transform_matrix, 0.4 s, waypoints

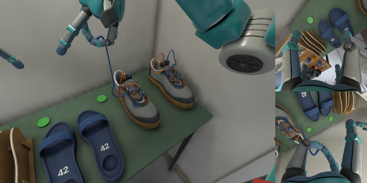R 448 -140 329, 35 32 -88, 85 30 44, 0, tips 0 -4 113, 80 0 120, 0 7 114, -80 0 120. L 479 88 312, 0 0 -100, 0 -100 0, 126, tips 0 73 123, 73 0 123, 0 -73 123, -73 0 123. Base. Head -36 44. Camera 142 -48 463, 58 -42 -70, -59 -81 0
right matrix: -0.405 0.846 0.345 0.448 0.898 0.299 0.323 -0.140 0.170 0.441 -0.881 0.329; gripper: 0.000; thumb: 0.000 -0.004 0.113; index: 0.080 0.000 0.120; middle: 0.000 0.007 0.114; ring: -0.080 0.000 0.120
left matrix: 1.000 0.000 -0.002 0.479 0.000 -1.000 0.000 0.088 -0.002 0.000 -1.000 0.312; gripper: 0.126; thumb: 0.000 0.073 0.123; index: 0.073 0.000 0.123; middle: 0.000 -0.073 0.123; ring: -0.073 0.000 0.123
base: 0.000 0.000 0.000
head: -0.629 0.775

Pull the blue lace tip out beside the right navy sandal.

right matrix: -0.752 0.613 0.243 0.400 0.658 0.720 0.223 -0.150 -0.038 0.327 -0.944 0.264; thumb: 0.000 0.003 0.108; middle: 0.000 -0.003 0.107
left matrix: 1.000 0.000 -0.001 0.480 0.000 -1.000 0.000 0.088 -0.001 0.000 -1.000 0.312
